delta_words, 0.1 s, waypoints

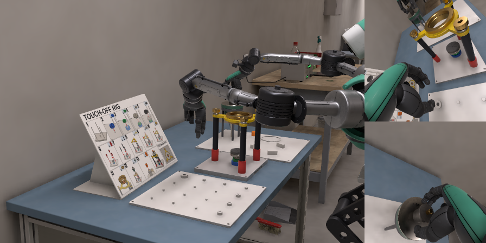R 234 394 2084, 0 100 0, -67 1 74, 50, tips 15 14 124, 24 79 125, 6 79 125, -10 40 66, -21 39 60. L 61 415 1543, 0 100 0, -15 0 -99, 33, tips 15 -23 124, 24 -71 125, 6 -71 125, -10 -40 66, -21 -39 59. Base. Camera 587, 0 24 97, 100 -1 0

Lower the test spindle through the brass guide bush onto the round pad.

R right 0 cw 1 close 11t500505500i500495500m500494500r500500500l500500500 L right 1 up 1 ccw 1 close 1t500500500i500501500m499501500r500500500l500499499 B500500500
